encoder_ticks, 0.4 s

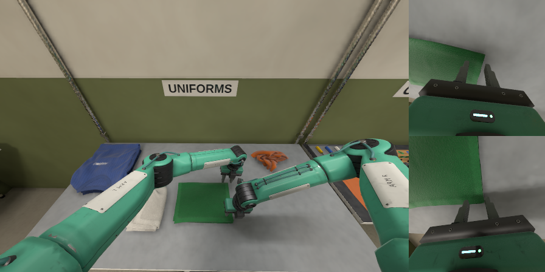R joints 81 37 -126 121 54 -53 -84, 400 -131 858, 6 14 -99, 4 -99 -13, 38. L joints 66 -10 -95 54 -109 85 68, 577 -131 858, -6 14 -99, 2 -99 -14, 37. Torso joints 760. Base. Head 0 40. Camera 141 -2 1560, 76 0 -64, 0 -100 0
2970,2465,619,3425,2667,1443,1090,38,2802,1936,970,2659,804,3012,2827,37,760,0,0,2048,2048,2502

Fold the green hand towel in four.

2954,2462,617,3409,2658,1452,1091,38,2793,1926,963,2634,797,2997,2814,37,760,0,0,2048,2048,2502
